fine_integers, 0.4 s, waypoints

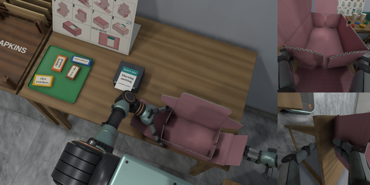R 418 -233 44, -2 73 -68, -2 68 73, 50, tips 0 -33 145, 12 32 147, -12 36 146. L 407 99 38, 3 -88 -47, -100 -3 0, 126, tips 0 88 137, 12 -83 141, -12 -80 143. Base. Camera 59 91 1279, 33 15 -93, 41 -91 0
41784,-23349,4409,495,-28714,-12486,4990,0,-3315,14523,1151,3215,14658,-1152,3557,14642,40679,9948,3828,15927,-15393,9509,12610,0,8835,13708,1151,-8310,14121,-1152,-8001,14319,0,0,0

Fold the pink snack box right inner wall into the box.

41582,-17959,5992,456,-26913,-15934,6086,0,-3768,14527,1151,3651,14660,-1151,4272,14644,40664,9915,3818,15913,-15394,9520,12610,0,8554,13877,1151,-7952,14309,-1151,-7921,14296,1,-8,1
